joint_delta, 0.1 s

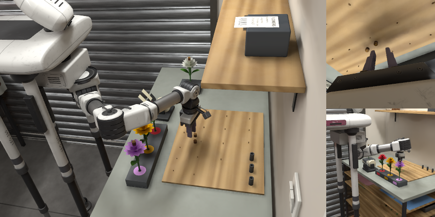R joints 53 103 -93 115 -79 82 -105, 682 35 84, -1 0 -100, -24 -97 0, 29. Torso joints 635. Base. Camera 910 -976 997, -26 76 -60, 96 25 -10

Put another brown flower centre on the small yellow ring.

R469477466482466478511500 B500500500
